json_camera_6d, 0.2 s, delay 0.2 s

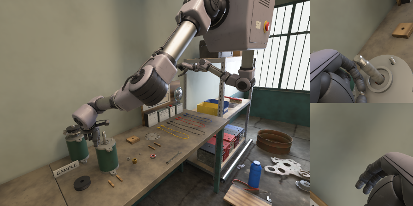R 187 -250 1248, -64 55 53, -62 -78 8, 36, tips 15 22 124, 23 73 126, 5 73 125, -11 40 66, -27 38 59. L -291 212 753, 5 96 28, 32 25 -91, 0, tips 16 -35 108, 22 -54 109, 5 -44 67, -11 -41 60, -27 -38 55. Base. Camera 556, -6 -96 -29
{"right": {"position": [0.187, -0.250, 1.248], "rotation": [-0.462, 0.280, -0.842, -0.616, -0.784, 0.078], "gripper": 0.036, "thumb": [0.015, 0.022, 0.124], "index": [0.023, 0.073, 0.126], "middle": [0.005, 0.073, 0.125], "ring": [-0.011, 0.040, 0.066], "little": [-0.027, 0.038, 0.059]}, "left": {"position": [-0.291, 0.212, 0.753], "rotation": [0.947, -0.134, 0.292, 0.318, 0.249, -0.915], "gripper": 0.000, "thumb": [0.016, -0.035, 0.108], "index": [0.022, -0.054, 0.109], "middle": [0.005, -0.044, 0.067], "ring": [-0.011, -0.041, 0.060], "little": [-0.027, -0.038, 0.055]}, "base": [0.000, 0.000, 0.000]}

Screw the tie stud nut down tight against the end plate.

{"right": {"position": [0.188, -0.251, 1.248], "rotation": [-0.459, 0.278, -0.844, -0.617, -0.783, 0.077], "gripper": 0.036, "thumb": [0.015, 0.021, 0.124], "index": [0.023, 0.073, 0.126], "middle": [0.005, 0.073, 0.125], "ring": [-0.012, 0.040, 0.065], "little": [-0.027, 0.038, 0.059]}, "left": {"position": [-0.291, 0.213, 0.753], "rotation": [0.839, -0.200, 0.506, 0.541, 0.207, -0.815], "gripper": 0.001, "thumb": [0.016, -0.034, 0.108], "index": [0.022, -0.055, 0.109], "middle": [0.005, -0.044, 0.069], "ring": [-0.011, -0.040, 0.061], "little": [-0.027, -0.038, 0.055]}, "base": [0.000, 0.000, 0.000]}
